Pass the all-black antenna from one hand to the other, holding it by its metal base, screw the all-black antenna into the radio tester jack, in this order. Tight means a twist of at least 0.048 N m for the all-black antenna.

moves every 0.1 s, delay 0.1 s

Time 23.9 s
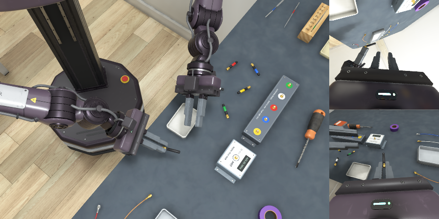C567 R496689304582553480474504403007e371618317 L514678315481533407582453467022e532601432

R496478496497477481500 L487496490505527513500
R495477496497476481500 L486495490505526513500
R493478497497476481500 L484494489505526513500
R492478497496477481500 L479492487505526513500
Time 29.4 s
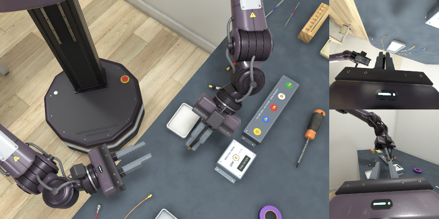C567 R487669297589500546546488412024e373633323 L513678302444560443580523445007e535604413

R491497499 L519508499517476496500
R491497499 L520507499516474495500
R492497498 L520508501514473495500
R492497499 L520507501513473495500e500496487
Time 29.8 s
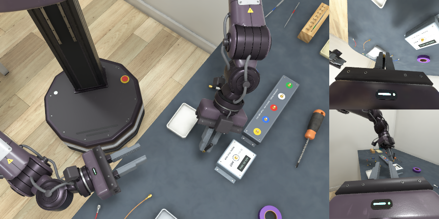C567 R483669296589500546546488412024e371632322 L523683301473580446596527492007e535604412

R492496500 L520507501511472495500
R492496499 L521505500509472494500
R492496498 L521506501508471494500
R492496499 L520505501506471493500
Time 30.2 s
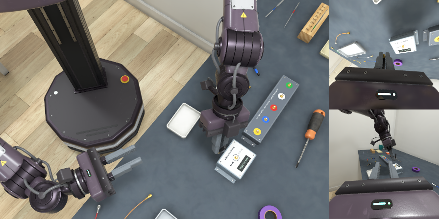C567 R480668294589500546546488412024e368631321 L533686301501589454591518537007e535603406

R492496499 L520506501504471492500
R492496499 L520507502503471492500
R493495499 L519512502503471492500e493501465
R493496498 L517518502503473492500
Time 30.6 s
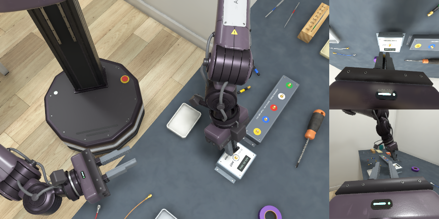C567 R478666293589500546546488412024e365630319 L542690302529590467567505574007e534604397

R493497499 L510522501501484495500
R495497500 L502524502500495498500
L500514503
L499504502500500500500
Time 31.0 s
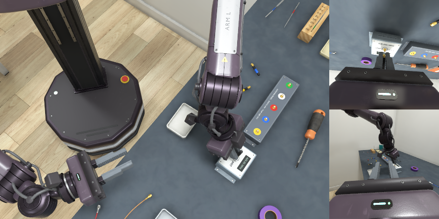C567 R476666292589500546546488412024e363629319 L546700302541588476551500586007e530606387

R498498502
hold
hold
hold
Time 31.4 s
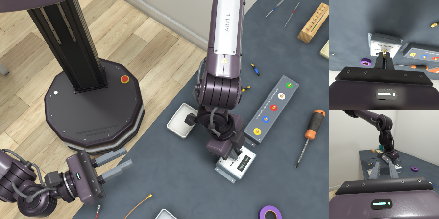C567 R476665292589500546546488412024e363629319 L546700302541588476551500586007e530607386

hold
L499498500
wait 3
L499501502
L500503502
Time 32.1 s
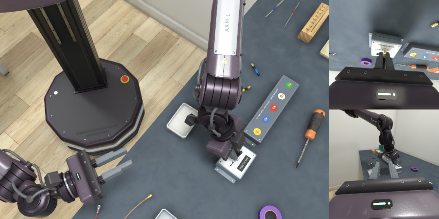C567 R476665292589500546546488412024e363629319 L546700302541588476551500586007e530607386

L500503502
L499502501
L499502501
hold
